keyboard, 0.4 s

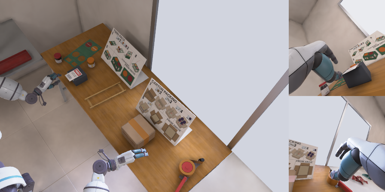R 43 1560 577, 67 65 37, 68 -73 4, 58, tips 21 19 153, 30 97 154, 6 97 154. L -576 1711 1228, 53 47 71, -29 88 -38, 19, tips 21 -31 153, 23 -85 155, 9 -54 93. Base. Camera 1828, 4 84 54, 100 -5 0

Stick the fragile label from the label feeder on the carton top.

R> a78 r37 w25 k8 q8 l10
